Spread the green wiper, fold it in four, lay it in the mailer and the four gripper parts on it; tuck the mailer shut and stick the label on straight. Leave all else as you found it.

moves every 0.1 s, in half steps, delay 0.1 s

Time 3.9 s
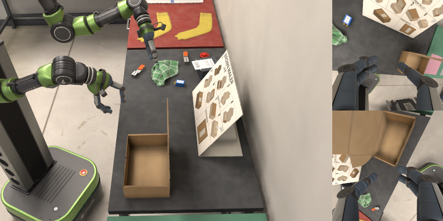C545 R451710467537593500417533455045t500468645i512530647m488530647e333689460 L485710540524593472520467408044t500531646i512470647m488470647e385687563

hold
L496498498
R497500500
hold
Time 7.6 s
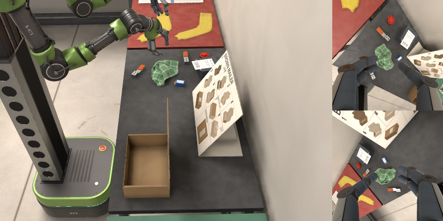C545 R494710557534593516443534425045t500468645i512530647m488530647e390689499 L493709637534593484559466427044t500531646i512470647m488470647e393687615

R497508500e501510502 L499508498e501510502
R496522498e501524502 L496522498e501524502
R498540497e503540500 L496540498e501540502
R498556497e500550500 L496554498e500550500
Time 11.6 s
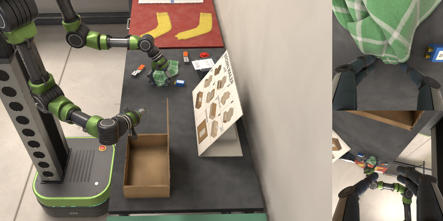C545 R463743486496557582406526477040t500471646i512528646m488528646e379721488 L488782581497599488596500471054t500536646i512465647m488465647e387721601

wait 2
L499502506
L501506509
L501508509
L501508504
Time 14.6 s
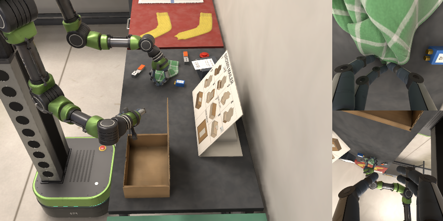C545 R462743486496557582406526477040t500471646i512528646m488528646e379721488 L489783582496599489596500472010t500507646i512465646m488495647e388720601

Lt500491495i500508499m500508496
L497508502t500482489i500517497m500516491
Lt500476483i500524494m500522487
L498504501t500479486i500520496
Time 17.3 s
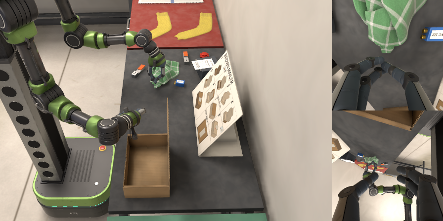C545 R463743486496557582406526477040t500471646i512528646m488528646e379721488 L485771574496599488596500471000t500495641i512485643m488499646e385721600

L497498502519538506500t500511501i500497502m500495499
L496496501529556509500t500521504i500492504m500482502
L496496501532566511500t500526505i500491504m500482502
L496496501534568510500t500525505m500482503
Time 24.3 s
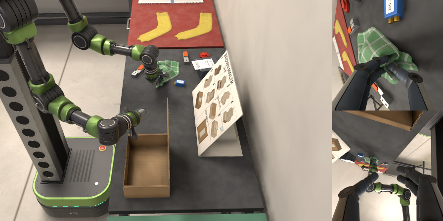C545 R463743486496557582406526477040t500471646i512528646m488528646e379721488 L487778588522574563475567430000t500506646i512494647m488497647e397718594

L497388500452488505500
L496364498440484505500
L493348493433482506500
L491342487429482506500
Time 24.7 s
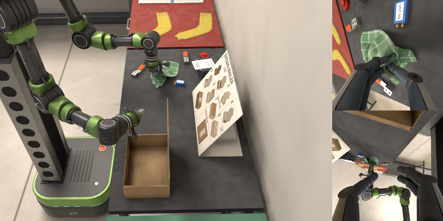C545 R463743486496557582406526477042t500470646i512529646m488529646e379721488 L487764587518587546478549416000t500506645i512494647m488497647e397718596

L488344479426482506500
R497498502 L486348473426480506500
L481356467424480507500
L480362461424480507500
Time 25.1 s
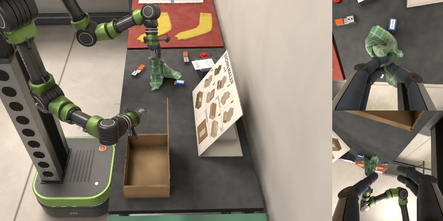C545 R463743486496557582406526477042t500470646i512529646m488529646e379721488 L485740583512599509487511401000t500505645i512494647m488497647e401717600

L477370453423482508500
R498498501 L474376445423482508500
L471382437423482508500
R498498501 L468388430423480508500
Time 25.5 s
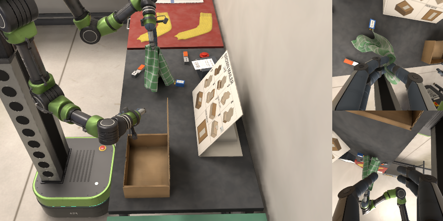C545 R462743486496557582406526477042t500470646i512529646m488529646e379721488 L482718575510594469498469405000t500505645i512494647m488498647e403717604

L465394422423480508500
L464404420426480506500
L473432441445486505500
R498498501
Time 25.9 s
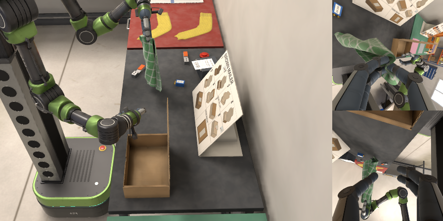C545 R463743486496557582406526477042t500470646i512529646m488529646e379721488 L477700562513574434509433426000t500505645i512494647m488498647e397719605

hold
hold
hold
hold
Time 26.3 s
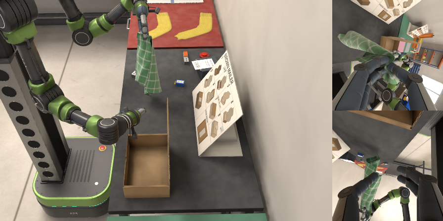C545 R463743486496557582406526477042t500470646i512529646m488529646e379721488 L475695557514565425513424437000t500505645i512494647m488498647e393719604

hold
hold
R497498502 L496498498
hold
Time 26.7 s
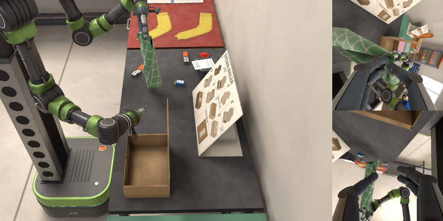C545 R463743487496557582406526477042t500470646i512529646m488529646e379721488 L475695557514565425513424437000t500505645i512494647m488498647e393719604

hold
hold
hold
hold
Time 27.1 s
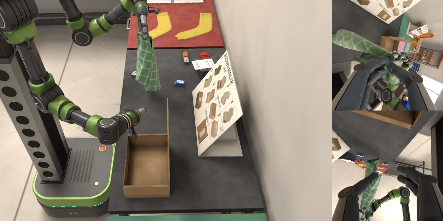C545 R462743487496557582406526477042t500470646i512529646m488529646e379721488 L475695557514565425513424437000t500505645i512494647m488498647e393719604

R497498500
hold
hold
R498498501
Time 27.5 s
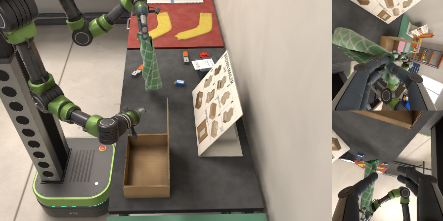C545 R462743487496557582406526477042t500470646i512529646m488529646e379721488 L475695557514565425513424437000t500505645i512494647m488498647e393719604

hold
hold
hold
hold
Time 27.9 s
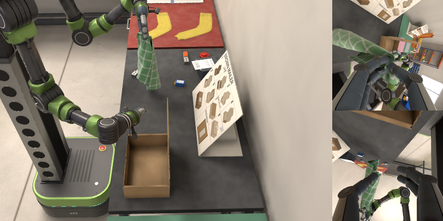C545 R462742487496557582406526477042t500470646i512529646m488529646e379721488 L475695557514565425513424437000t500505645i512494647m488498647e393719604

hold
hold
hold
hold
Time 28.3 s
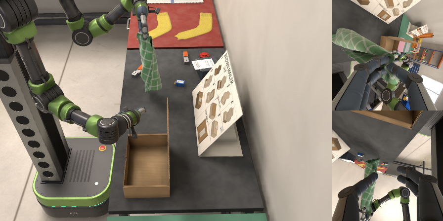C545 R462742487496557582406526477042t500470646i512529646m488529646e379721488 L475695557514565425513424437000t500505645i512494647m488498647e393719604

hold
hold
hold
hold
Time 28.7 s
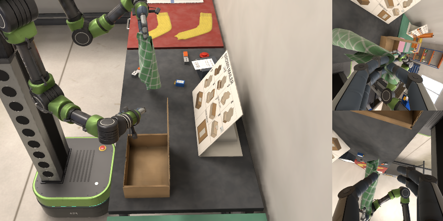C545 R462742487496557582406526477042t500470646i512529646m488529646e379721488 L475695557514565425513424437000t500505645i512494647m488498647e393719604

hold
hold
hold
hold
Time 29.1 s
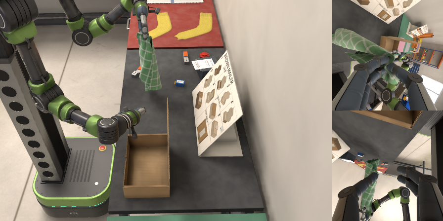C545 R462742487496557582406526477042t500470646i512529646m488529646e379721488 L475695557514565425513424437000t500505645i512494647m488498647e393719604

hold
hold
hold
hold
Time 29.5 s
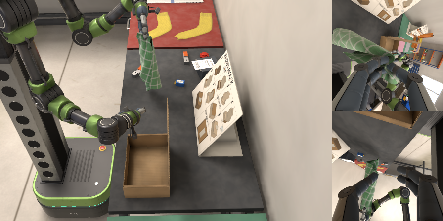C545 R462742487496557582406526477042t500470646i512529646m488529646e379721488 L475695557514565425513424437000t500505645i512494647m488498647e393719604

hold
hold
hold
hold
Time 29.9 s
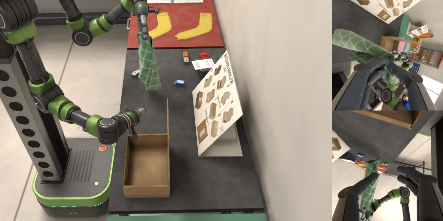C545 R462742487496557582406526477042t500470646i512529646m488529646e379721488 L475695557514565425513424437000t500505645i512494647m488498647e393719604

hold
hold
hold
hold
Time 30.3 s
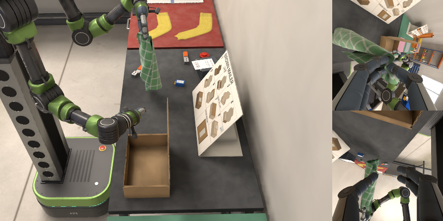C545 R462742487496557582406526477042t500470646i512529646m488529646e379721488 L475695557514565425513424437000t500505645i512494647m488498647e393719604

hold
hold
hold
hold
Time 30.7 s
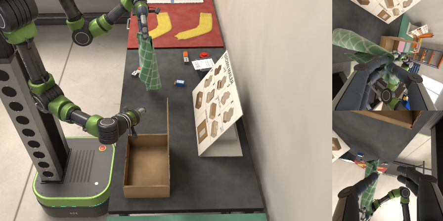C545 R462742487496557582406526477042t500470646i512529646m488529646e379721488 L475695557514565425513424437000t500505645i512494647m488498647e393719604

hold
hold
hold
hold
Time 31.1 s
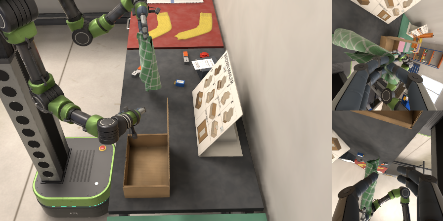C545 R462742487496557582406526477042t500470646i512529646m488529646e379721488 L475695557514565425513424437000t500505645i512494647m488498647e393719604

hold
hold
hold
hold
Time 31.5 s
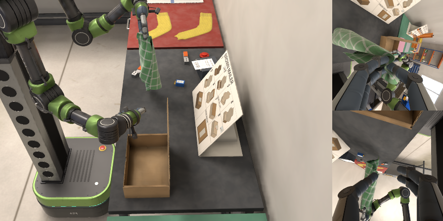C545 R462742487496557582406526477042t500470646i512529646m488529646e379721488 L475695557514565425513424437000t500505645i512494647m488498647e393719604

hold
hold
hold
hold
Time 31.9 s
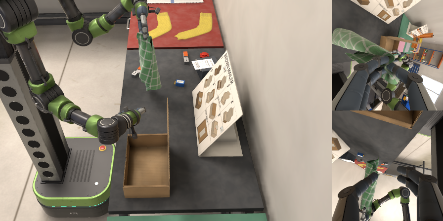C545 R462742487496557582406526477042t500470646i512529646m488529646e379721488 L475695557514565425513424437000t500505645i512494647m488498647e393719604

hold
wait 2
R497502534488494479500t500503499i500499500m500499500
R497508568474490457500t500511498i500493499m500493499
R498512594465486437500t500503499i500498500m500498500
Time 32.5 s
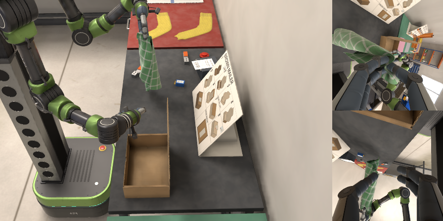C545 R463743487497558581407527476041t500470645i512529646m488529646e378721489 L475695557514565425513424437000t500505645i512494647m488498647e393719604

R499514599463484430500t500511497i500491498m500491498
R504514593464486428500t500497501i500500501m500500501
R509516586464486428500
R511518578464486428500
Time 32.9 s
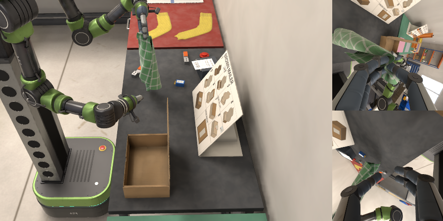C545 R463745501511571570421549463028t500478644i512523645m488523645e365721496 L475695557514565425513424437000t500505645i512494647m488498647e393719604

R512520572462486429500
R508518567462486429500 L497500500
R505518563462486429500
R500516559462486429500
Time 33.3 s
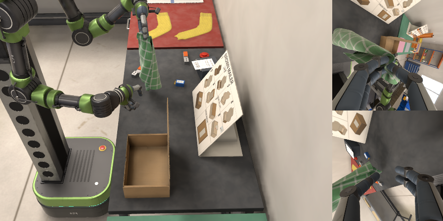C545 R466748513536575556449566445034t500474645i512525647m488525647e353719498 L475695557514565425513424437000t500505645i512494647m488498647e393719604

R496516554459486428500
R491514550459486428500
R488514545458486429500
R486512542459486431500
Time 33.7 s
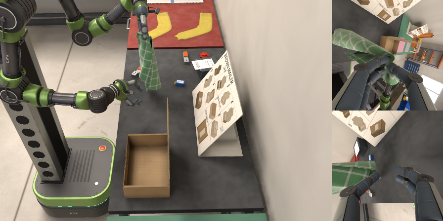C545 R467751524563565542485564424034t500474645i512525647m488525647e343716495 L475695557514564425513424437000t500505645i512494647m488498647e393720604

R486512539458488429500
R485512538459488428500
R485512535459488428500
R487512531461488427500
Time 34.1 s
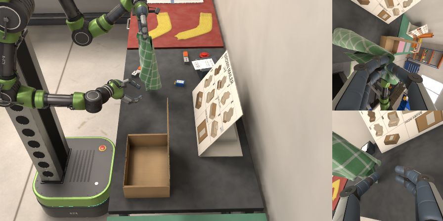C545 R465753530581548535510547412034t500474645i512525647m488525647e338714489 L475695557514564425513424437000t500505645i512494647m488498647e393720604

R491512529462488429500
R502510528465490429500
R514508527470490436500
R517504520479494453500
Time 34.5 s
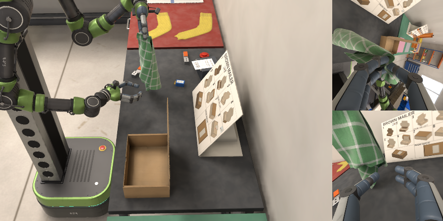C545 R464754535592520533529519406034t500474645i512525647m488525647e340715485 L475695557514565425513424437000t500505645i512494647m488498647e393719604

hold
hold
hold
hold
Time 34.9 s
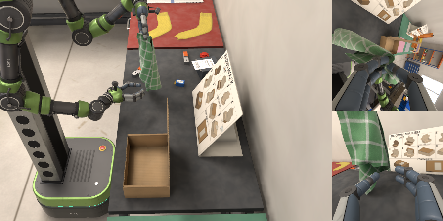C545 R467755538594500535535500406034t500474645i512525647m488525647e345717485 L475695557514565425513424437000t500505645i512494647m488498647e393719604

hold
hold
hold
R502500499
hold
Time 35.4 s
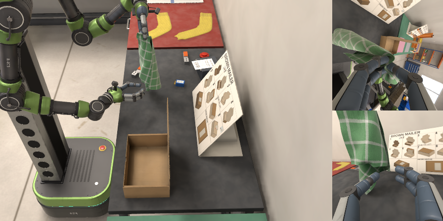C545 R467755538594500535535500406034t500474645i512525647m488525647e345717485 L475695557514564425513424437000t500505645i512494647m488498647e393720604

hold
hold
R503500500
R520506501
R541510503
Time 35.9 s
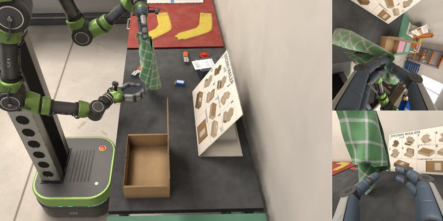C545 R467755538594500535535500406034t500474645i512525647m488525647e345717485 L475695557514564425513424437000t500505645i512494647m488498647e393720604

R558510506
R562508508
R557504509
R547500508t500504500i500495500m500495500
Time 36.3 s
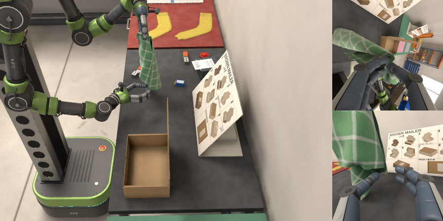C545 R475757539594500535535500406034t500474645i512525647m488525647e353719488 L475695557514565425513424437000t500505645i512494647m488498647e393719604

R533498501
R519498496t500505500i500494500m500494500
R509498489t500504500i500494500m500494500
R506496488t500504500i500494500m500494500
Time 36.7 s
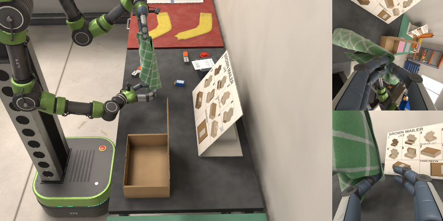C545 R482757539594500535535500406026t500477645i512520647m488520647e359720489 L475695557514564425513424437000t500505645i512494647m488498647e393720604

R505494487t500504500i500494500m500494500
R503492490t500504501i500494500m500494500
R501490494t500504501i500494500m500494500
R500490497t500505500i500494500m500494500
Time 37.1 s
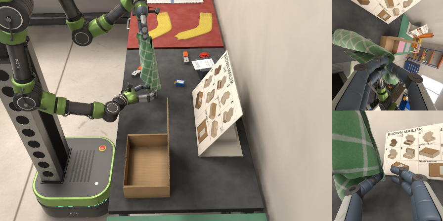C545 R483756537594500535535500406015t500482645i512514647m488514647e359720489 L475695557514564425513424437000t500505645i512494647m488498647e393720604

R499492498t500506500i500494500m500494500
R499494498t500506500i500494500m500494500
Rt500506500i500494500m500494500
Rt500506499i500494499m500494499
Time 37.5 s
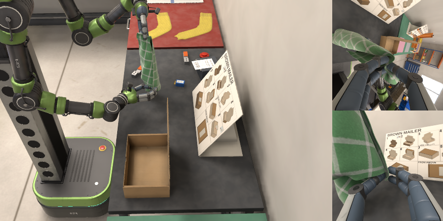C545 R483755537594500535535500406004t500487646i512508647m488508647e359720490 L475695557514564425513424437000t500505645i512494647m488498647e393720604

Rt500506499i500494499m500494499
Rt500507499
Rt500506498i500495498m500495498
Rt500516492i500486494m500487494
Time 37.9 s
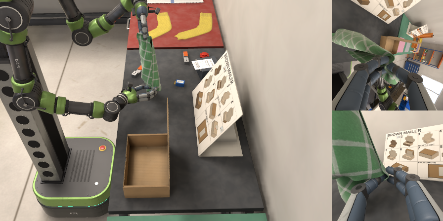C545 R483755537594500535535500406000t500491647i512504648m488504648e359720490 L475695557514564425513424437000t500505645i512494647m488498647e393720604

Rt500525485i500479489m500479489
Rt500527483i500477487m500478487
Rt500526484i500478488m500479488
hold
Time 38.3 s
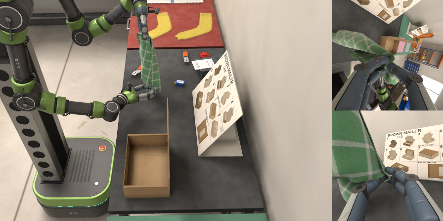C545 R483755537594500535535500406000t500493645i512502647m488501647e359720490 L475695557514564425513424437000t500505645i512494647m488498647e393720604

Rt500525485
hold
hold
hold
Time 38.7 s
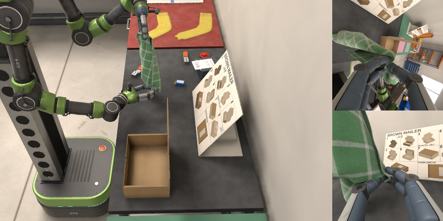C545 R483755537594500535535500406000t500493645i512502647m488501646e359720490 L475695557514564425513424437000t500505645i512494647m488498647e393720604

hold
hold
hold
hold
